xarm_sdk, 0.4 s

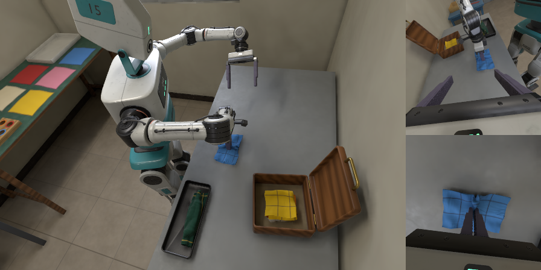R 391 -61 14, 1 0 -100, -35 -94 0, 5. L 492 162 228, -10 -76 -64, -94 29 -20, 126. Base. Camera 380 -800 1052, -9 63 -77, 99 -3 -15
right.set_servo_cartesian([390.7, -61.0, 14.3, -180.0, -0.4, -20.5])
right.set_gripper_position(32)
left.set_servo_cartesian([492.4, 161.7, 228.3, -162.9, -47.6, -120.1])
left.set_gripper_position(840)
base.move(0.0, 0.0, 0.0)

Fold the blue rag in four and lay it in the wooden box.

right.set_servo_cartesian([390.9, -61.2, 16.9, -180.2, 0.1, -20.5])
right.set_gripper_position(0)
left.set_servo_cartesian([492.6, 161.6, 228.3, -162.9, -47.6, -120.1])
